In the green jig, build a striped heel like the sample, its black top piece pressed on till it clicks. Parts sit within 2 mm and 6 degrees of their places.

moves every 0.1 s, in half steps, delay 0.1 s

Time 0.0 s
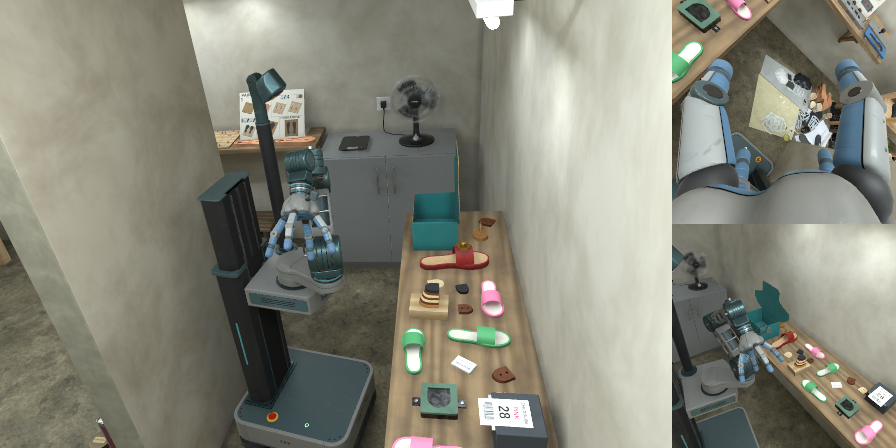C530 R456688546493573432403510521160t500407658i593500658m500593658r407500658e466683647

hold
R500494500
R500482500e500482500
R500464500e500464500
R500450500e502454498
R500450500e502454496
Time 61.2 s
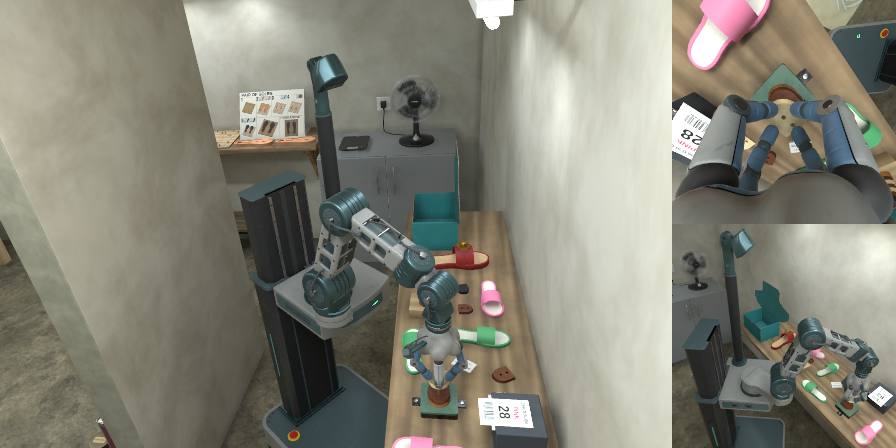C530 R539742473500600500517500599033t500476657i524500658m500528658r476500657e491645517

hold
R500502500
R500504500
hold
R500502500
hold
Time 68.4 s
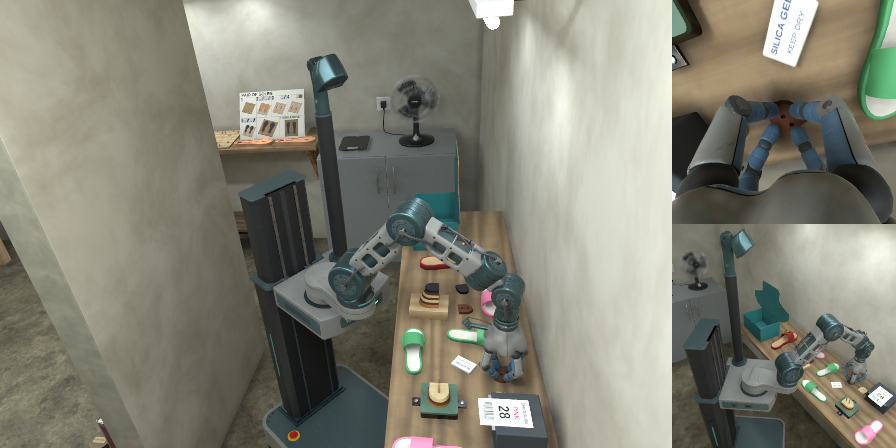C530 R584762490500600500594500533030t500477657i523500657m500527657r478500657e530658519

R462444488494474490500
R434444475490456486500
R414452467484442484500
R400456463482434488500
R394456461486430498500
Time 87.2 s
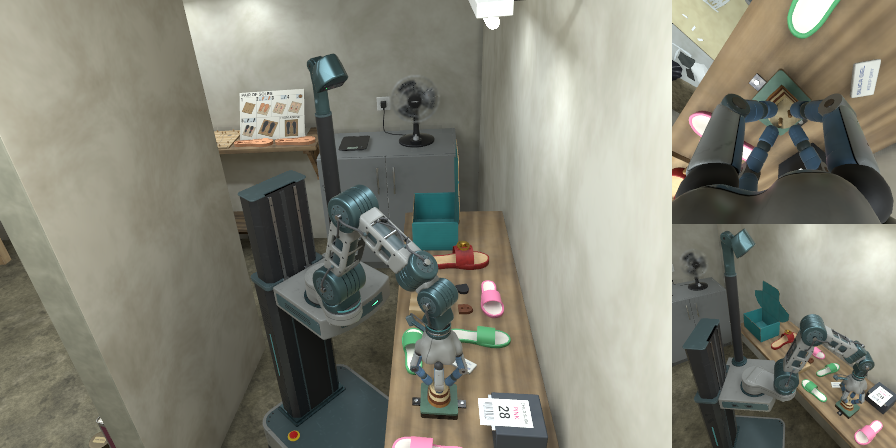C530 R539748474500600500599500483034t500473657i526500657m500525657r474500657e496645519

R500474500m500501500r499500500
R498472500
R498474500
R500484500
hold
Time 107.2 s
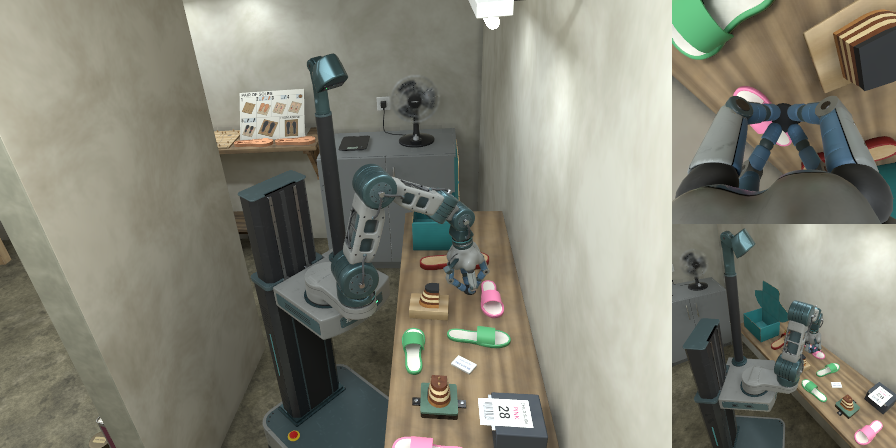C530 R579746562517598504493497600022t500480656i520500656m500521656r482500656e508644543

R449478378496510468500t500515492i478500487m500478487r522500487
R445482378494512476500
R443486378492512488500
R441488378490512500500
R441488380490514512500
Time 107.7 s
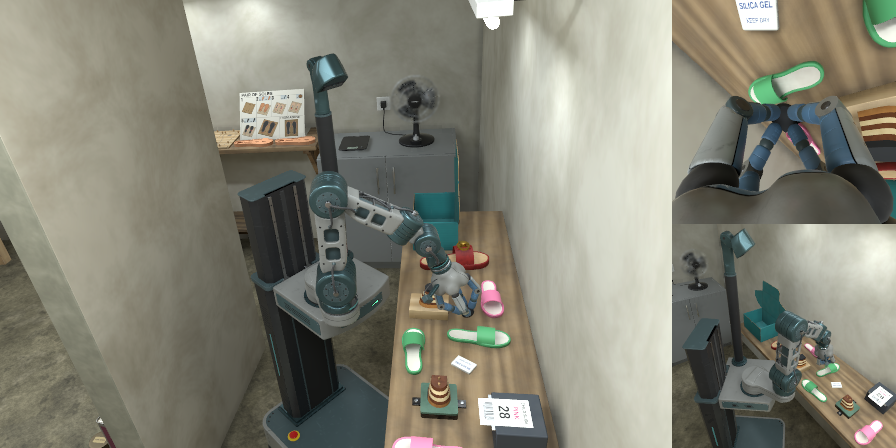C530 R567741529541591499501501600022t500480656i520500656m500521656r482500656e480641533

R443490382494514522500
R443490382500512530500
R443490382504512534500
R443488382508512536500
R445492388510510534500
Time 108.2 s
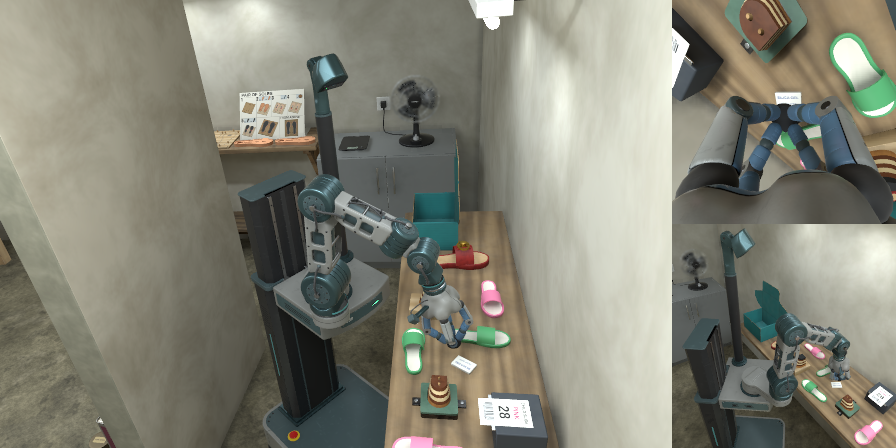C530 R551738497522597492511505599022t500480656i520500656m500521656r482500656e478642529

R451502400512510528500e540520440
R463516426510508520500
R480530458
R494530486500502504500
R500516498
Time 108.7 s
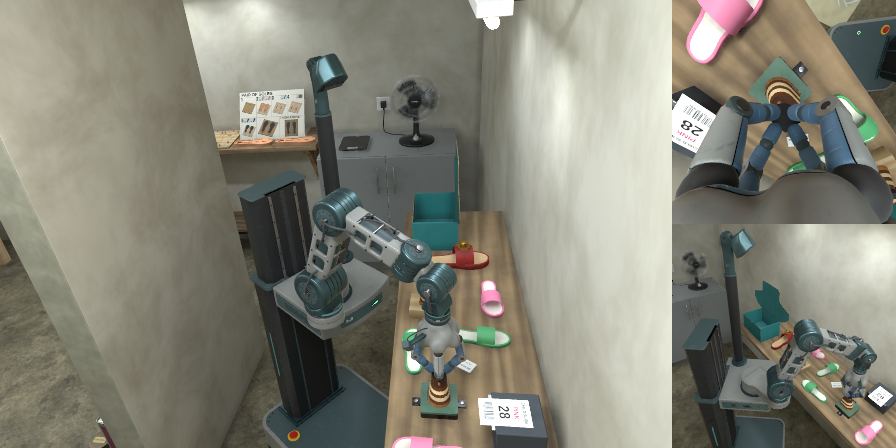C530 R540740475501600500518500598022t500480656i520500656m500521656r482500656e488646517

hold
hold
hold
R500502500
R502506498502500500500
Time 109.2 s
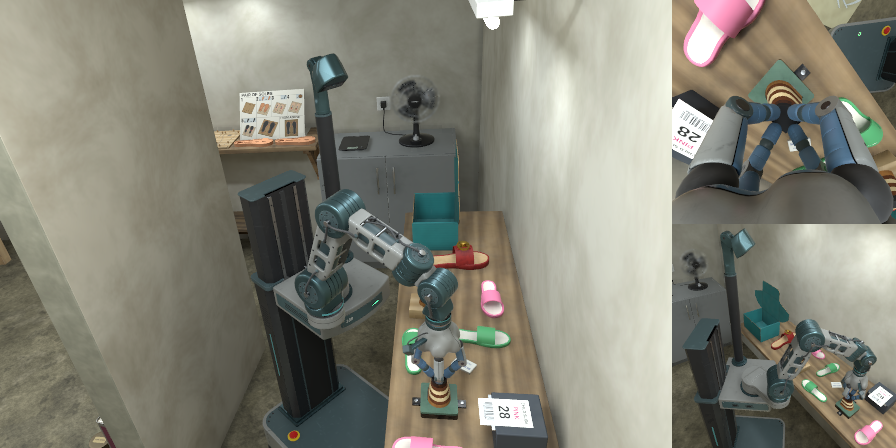C530 R539742475500600499518500598022t500480656i520500656m500521656r482500656e488646516

R502510498
R500510500
R500510502
R500510500
hold
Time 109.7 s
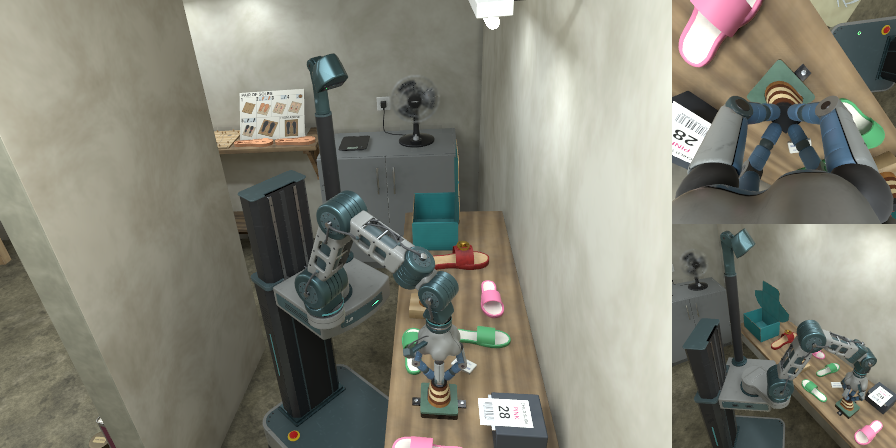C530 R540744475500600500518500598022t500480656i520500656m500521656r482500656e489647515

hold
R500510500
R500514500
R500518500
R500522500
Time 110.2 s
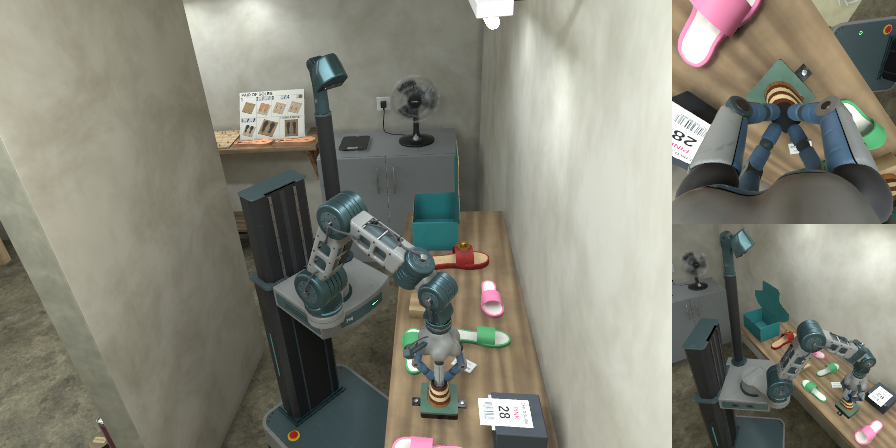C530 R540745475501600500518500598023t500480656i520500656m500521656r482500656e490647515

R500522500
R500520500
R500512498
R500504498
R500498500
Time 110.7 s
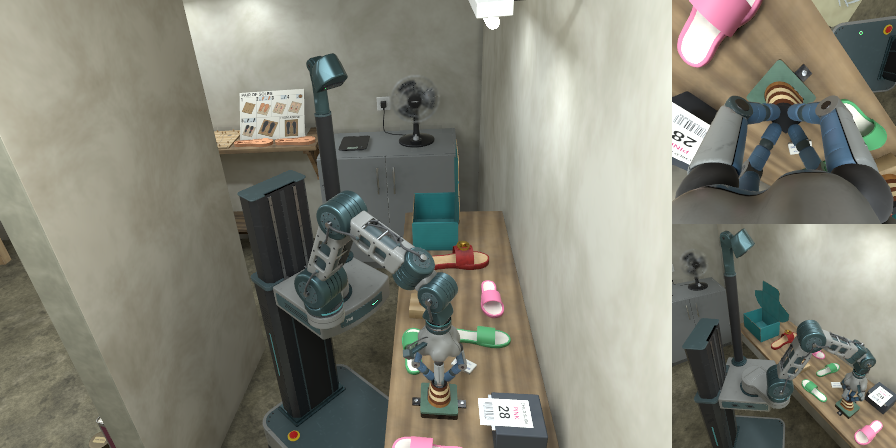C530 R540745475501600500518500598023t500480656i520500656m500521656r482500656e490647515

R500494500
hold
R500496500
R500500500
R498502500
R498504500
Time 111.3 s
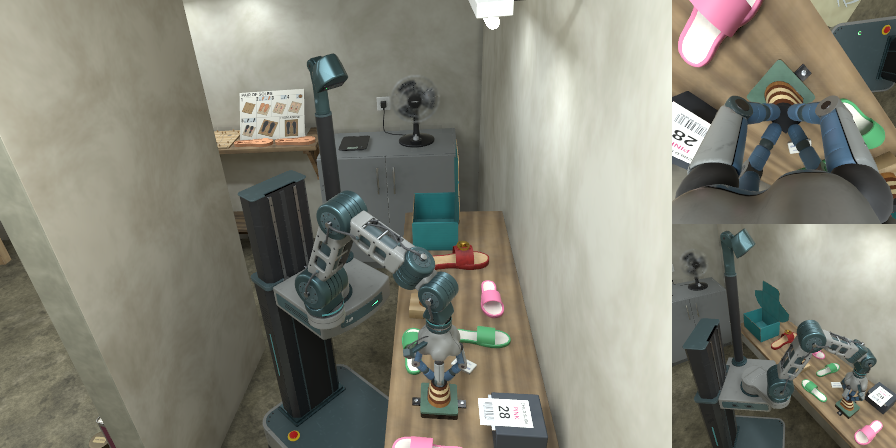C530 R540744475500600500518500598023t500480656i520500656m500521656r482500656e489647515

R500504500
R500504500
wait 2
R500500500t500512494i481500490m500481490r518500489
R500498500t500497499i499500497m500498497r500500497
Rt500480501i519500501m500518501r479500501
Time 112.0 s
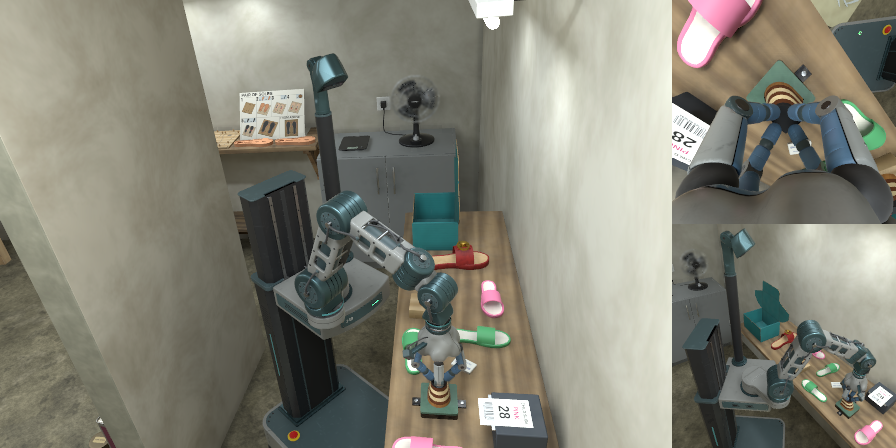C530 R539745475500600500518500598023t500480656i520500656m500521656r482500656e489647515

R500494500t500476502i527500502m500525502r472500502
R500478502t500478502i526500503m500525503r473500503
R498460502498498500500i514500501m500514501r486500501
R492442512492498496500m500505500
R486432522484500488500
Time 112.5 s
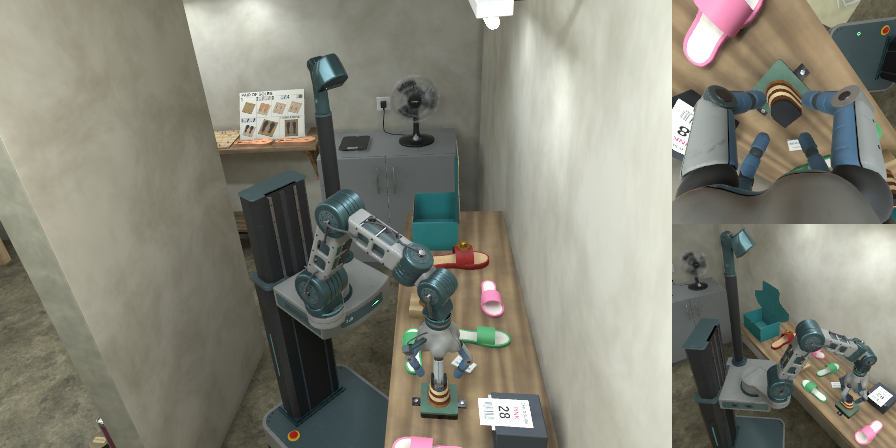C530 R539740475500600500518500598072t500454658i546500658m500546658r455500658e488646517

R476436536474502482500
R470446544468500478500
R468448546468500478500
R470448540472500480500
R476458532480500486500
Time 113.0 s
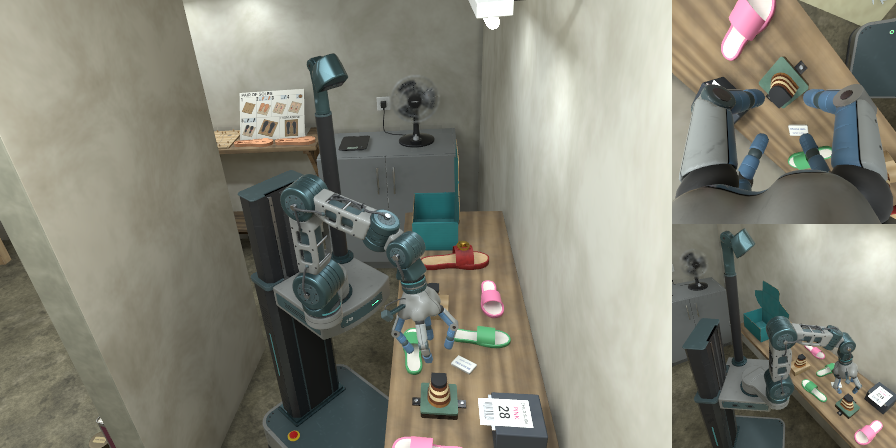C530 R533724483517596477519520596075t500453658i547500657m500547658r453500658e464641534

R484472524488500494500
R492486512496500498500
hold
R500500500
hold
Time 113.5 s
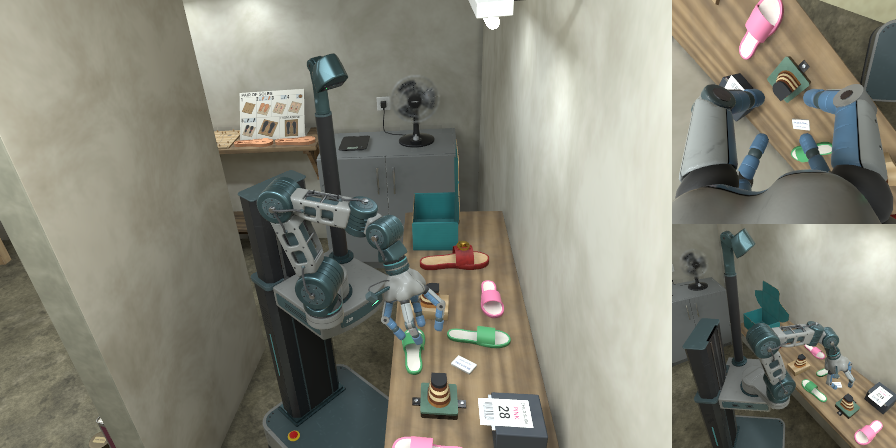C530 R530718488524591467521528594075t500453658i547500657m500547658r453500658e450644538

hold
hold
hold
hold
hold
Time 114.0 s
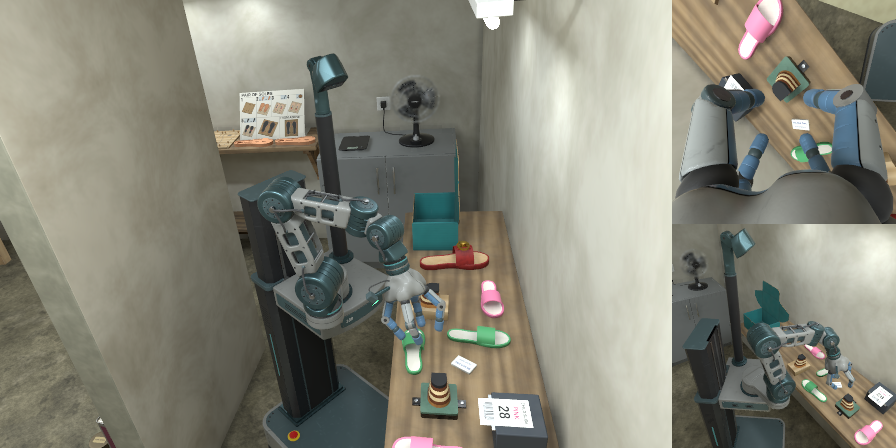C530 R530718488524592467521528594075t500453658i547500657m500547658r453500658e451644538

hold
hold
hold
hold
hold
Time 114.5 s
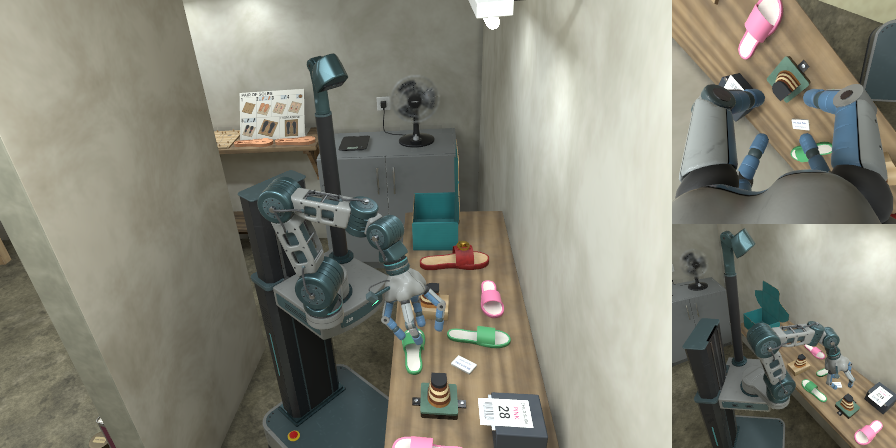C530 R530718488524592468521528594075t500453658i547500657m500547658r453500658e451644538

done
